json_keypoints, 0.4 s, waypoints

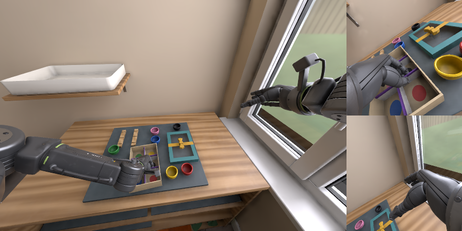R 427 -290 385, 64 49 -59, 61 -79 0, 81, tips 13 -10 103, 18 89 104, 3 90 105, -11 90 102, -24 88 86. L 442 53 44, 6 -20 -98, -100 -3 -6, 0, tips 13 -33 104, 20 -46 105, 5 -44 106, -9 -36 47, -18 -35 43. Base. Camera 139 -13 553, 81 -11 -58, -13 -99 0
{"right": {"points": [350.1, -349.6, 455.1, 396.2, -250.4, 384.7, 457.8, -330.0, 384.8], "thumb": [12.5, -10.3, 103.3], "index": [17.8, 89.0, 104.3], "middle": [3.3, 89.6, 105.3], "ring": [-10.6, 89.9, 102.2], "little": [-23.7, 87.8, 85.8]}, "left": {"points": [434.4, 77.2, 161.3, 431.9, 52.7, 43.4, 451.9, 53.3, 44.6], "thumb": [13.3, -33.5, 104.4], "index": [20.1, -45.7, 105.0], "middle": [4.9, -44.4, 105.9], "ring": [-9.0, -36.3, 46.7], "little": [-18.4, -34.8, 42.8]}, "base": [0.0, 0.0, 0.000]}

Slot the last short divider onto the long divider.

{"right": {"points": [350.0, -349.4, 455.1, 396.3, -250.2, 384.6, 457.9, -329.8, 384.9]}, "left": {"points": [434.5, 77.3, 160.4, 429.0, 52.8, 42.4, 454.6, 53.5, 43.9], "thumb": [13.2, -29.5, 104.6], "index": [20.3, -49.3, 105.1], "middle": [4.9, -48.1, 106.2], "ring": [-9.1, -36.5, 46.3], "little": [-18.1, -34.8, 42.9]}}
